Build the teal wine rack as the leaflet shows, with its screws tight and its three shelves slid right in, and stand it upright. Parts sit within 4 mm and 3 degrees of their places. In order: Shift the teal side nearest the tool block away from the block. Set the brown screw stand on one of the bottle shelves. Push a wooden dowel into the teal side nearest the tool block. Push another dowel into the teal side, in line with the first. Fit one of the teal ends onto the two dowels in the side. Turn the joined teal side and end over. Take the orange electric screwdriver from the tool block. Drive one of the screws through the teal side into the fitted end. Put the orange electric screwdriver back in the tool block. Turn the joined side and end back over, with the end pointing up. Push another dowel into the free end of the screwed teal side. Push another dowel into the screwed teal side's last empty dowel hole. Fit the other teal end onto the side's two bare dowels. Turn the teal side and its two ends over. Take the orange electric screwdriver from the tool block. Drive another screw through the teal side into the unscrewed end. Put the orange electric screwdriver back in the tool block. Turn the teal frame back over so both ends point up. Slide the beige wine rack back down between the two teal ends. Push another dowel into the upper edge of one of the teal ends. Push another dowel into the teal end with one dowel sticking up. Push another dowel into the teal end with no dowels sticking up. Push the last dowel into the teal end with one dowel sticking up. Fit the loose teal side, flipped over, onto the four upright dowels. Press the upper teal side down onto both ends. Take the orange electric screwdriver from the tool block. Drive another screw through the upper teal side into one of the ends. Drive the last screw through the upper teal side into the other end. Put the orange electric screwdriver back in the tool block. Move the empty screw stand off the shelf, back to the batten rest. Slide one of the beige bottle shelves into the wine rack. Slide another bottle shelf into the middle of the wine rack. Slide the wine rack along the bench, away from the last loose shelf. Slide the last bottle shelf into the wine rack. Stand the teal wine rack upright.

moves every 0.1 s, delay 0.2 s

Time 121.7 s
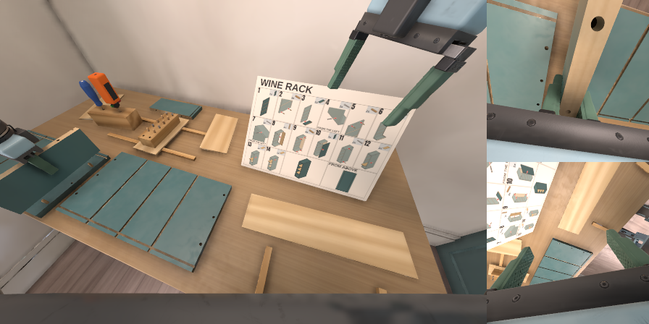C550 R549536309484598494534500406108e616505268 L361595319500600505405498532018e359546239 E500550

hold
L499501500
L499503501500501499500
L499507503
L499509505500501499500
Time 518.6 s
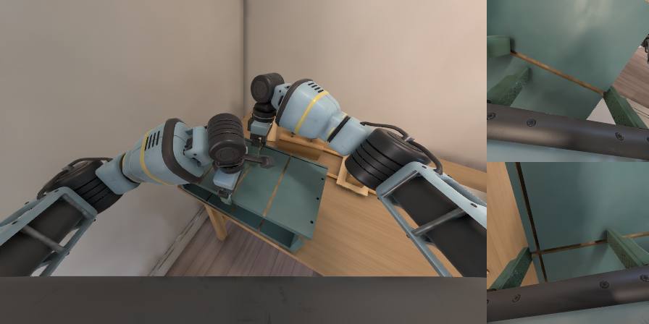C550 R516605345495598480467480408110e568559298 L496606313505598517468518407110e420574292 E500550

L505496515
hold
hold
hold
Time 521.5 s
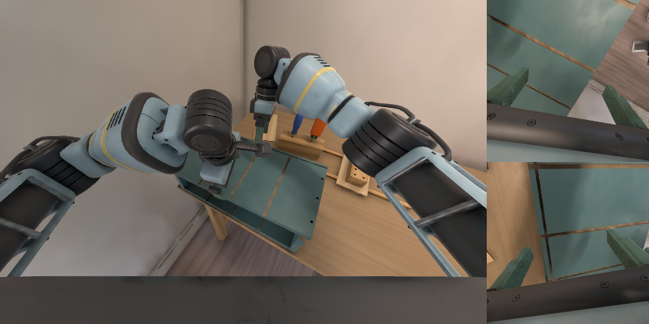C550 R517591348494597475472474408109e563550299 L493590310507597524472525407110e415561294 E500550

B466493501
B456491501
B447489501
B441488501
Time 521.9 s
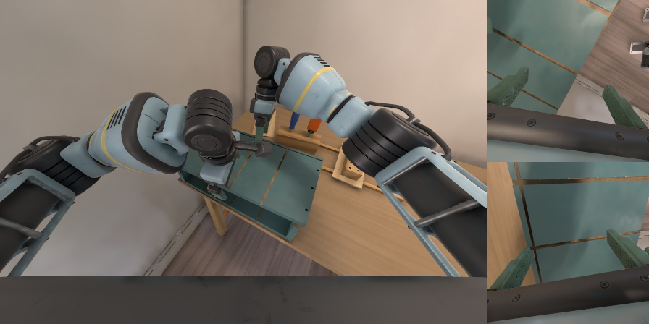C550 R517591348494596474472474408109e563550299 L493590310507597524472525407110e415561294 E500550

B437487502
B436487502
B436487502
B439488501
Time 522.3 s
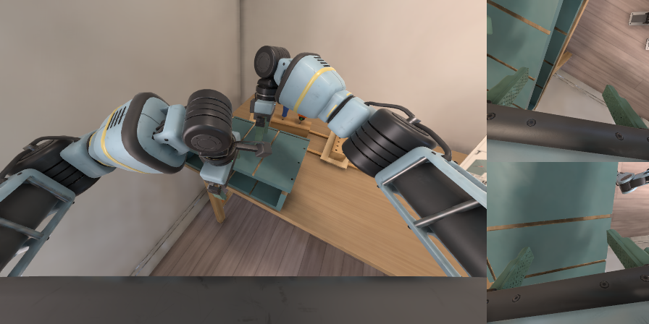C550 R517591348494597475472474408109e563550299 L493590310507597524472525407110e415561295 E500550

B444489501
B452490501
B461492501
B471494501
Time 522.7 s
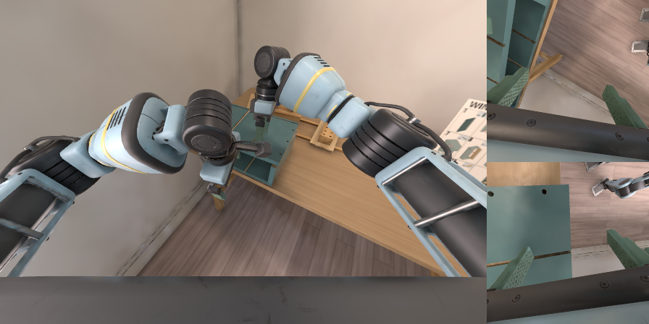C550 R517591348494597475472474408109e563550300 L493590310507597524472526407110e415561295 E500550

R500501502 B482497501
B493499500
hold
hold
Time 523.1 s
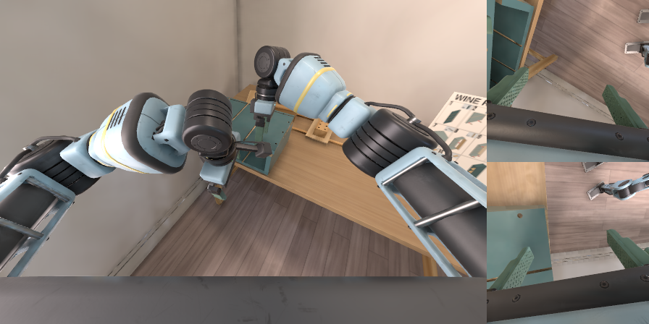C550 R517590348494597475472474408109e563550300 L493590310507597525472526408110e415561296 E500550

hold
hold
hold
hold
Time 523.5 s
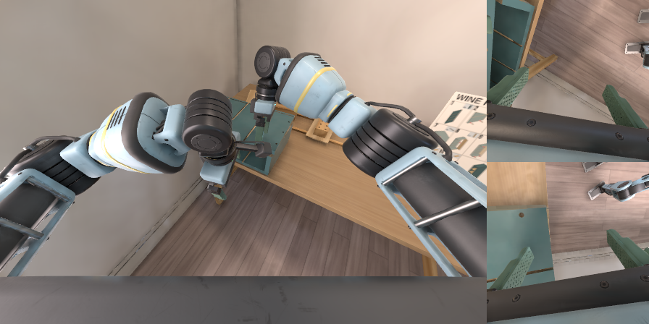C550 R517591348494597475472474408109e563550299 L493590310507597524472525407110e415561295 E500550

hold
R500499500
R500498500 L500504500e503513499
Re502504502 L500509500e507527499
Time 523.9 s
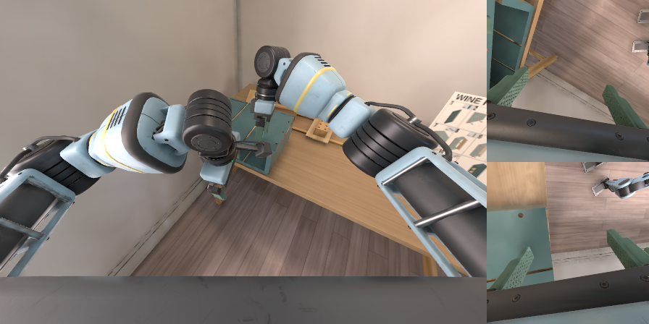C550 R517591348494597475472474408109e563550299 L493590310507597524472525407110e415561295 E500550

Re503508504 L500513499499500500500e510536499
Re503509504 L501515499e511538499
Re502510504 L501517500e510537500
Re502511504 L500518500e506530501
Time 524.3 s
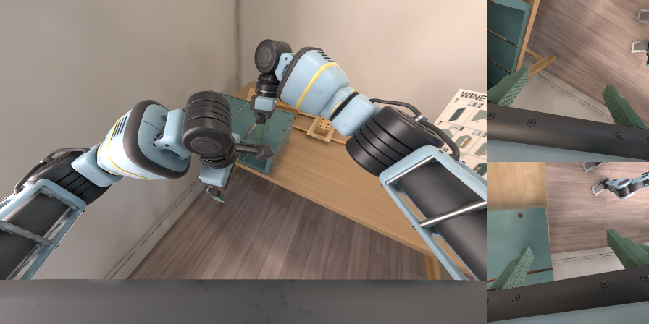C550 R517585346494597475472474408109e564548298 L493590308507597523472524407110e419570292 E500550

Re501511504 L500517500e502523503
R500499500e501510504 L500516500e501517504
Re501508503 L500515500e500514504
R500501500e501504502 L500511501e499510503
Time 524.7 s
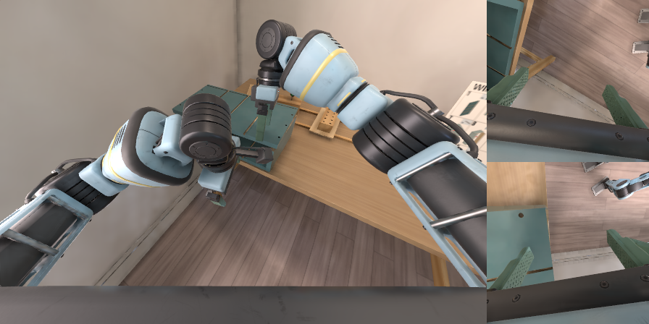C550 R517577343494597475472474408109e565544297 L493589305507597524472525407110e420572290 E500550

Re500501501 L500507500e500507502
L500503500501500500500
hold
hold
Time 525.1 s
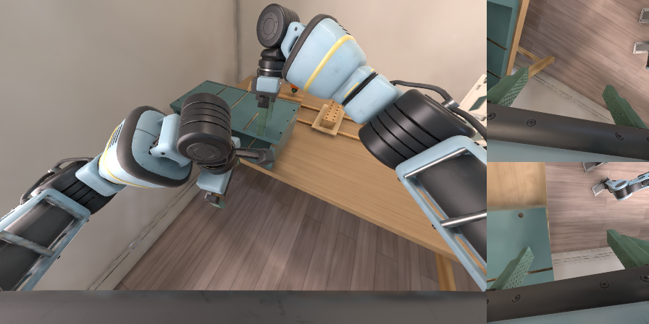C550 R517572342494597475472474408109e565541297 L493588303507597524472525407110e420571290 E500550

hold
hold
R506502497501500500500e513501500 L499500502501500499483e496497500
R513503493503500501500e529501498 L498500505502501499462e492493501
R525505487506501502500e551500494 L498500508504501498500e487492500
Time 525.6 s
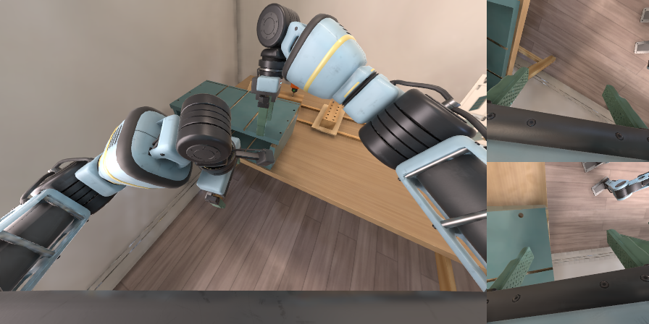C550 R517573342494597475472474408109e567541297 L493589304507597525472526407109e420570290 E500550

R534507481507501503500e565496488 L497500512506502496474e484494497
R541509477508501503500e570492481 L495499516509502495500e481497495
R543509475509501504500e567497475 L494499519511502495500e480499494
R543510475509500504500e562505471 L492500525514503493500
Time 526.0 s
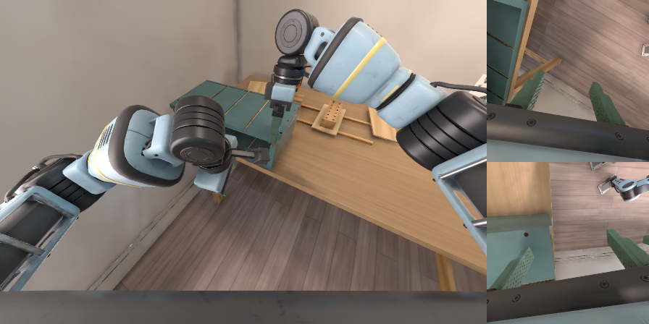C550 R528575335491598484471482406109e592539292 L491588308512594531471534410062e413568289 E500550

R543510476509500504500e555508468 L490500530516504492500
R540509478508501503500 L488500535519504490500
R536507480507501503500 L488500537521504489497
R525505486505500502500 L487501539522504489500
